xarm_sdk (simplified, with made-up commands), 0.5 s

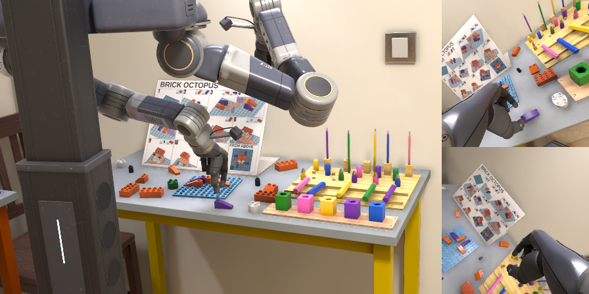R 398 -320 312, 0 0 -100, 99 17 0, 9, tips 15 30 124, 15 64 126, 6 43 74, -10 40 66, -22 40 59. L 266 -212 63, 0 0 -100, -100 6 0, 15, tips 15 -26 125, 15 -68 125, 6 -44 74, -10 -40 66, -21 -39 60. Base. Camera -1179 -675 600, 92 29 -27, 28 -96 -7
right.set_servo_cartesian([398.0, -319.8, 312.1, 179.9, -0.1, 99.9])
right.set_gripper_position(78)
right.move_thumb(14.9, 29.7, 124.5)
right.move_index(15.4, 64.0, 125.6)
right.move_middle(6.1, 43.1, 74.2)
right.move_ring(-9.8, 40.2, 66.0)
right.move_little(-21.6, 39.6, 59.3)
left.set_servo_cartesian([266.4, -212.1, 62.6, 180.0, 0.2, -93.5])
left.set_gripper_position(135)
left.move_thumb(14.7, -25.7, 124.6)
left.move_index(15.4, -68.2, 125.5)
left.move_middle(6.1, -43.8, 74.4)
left.move_ring(-9.7, -40.0, 65.9)
left.move_little(-20.9, -39.3, 59.9)
base.move(0.0, 0.0, 0.0)

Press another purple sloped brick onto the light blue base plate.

right.set_servo_cartesian([397.9, -319.8, 312.0, 179.9, -0.2, 99.9])
right.set_gripper_position(73)
right.move_thumb(14.8, 29.1, 124.0)
right.move_index(15.2, 63.4, 125.6)
right.move_middle(6.1, 43.2, 74.4)
right.move_ring(-9.8, 40.2, 66.1)
right.move_little(-21.4, 39.6, 59.4)
left.set_servo_cartesian([264.5, -211.8, 27.9, 179.9, 0.2, -94.0])
left.set_gripper_position(136)
left.move_thumb(14.8, -25.8, 124.6)
left.move_index(15.3, -68.4, 125.5)
left.move_middle(6.1, -43.7, 74.3)
left.move_ring(-9.8, -40.0, 65.9)
left.move_little(-20.6, -39.3, 60.0)
base.move(0.0, -0.1, 0.0)
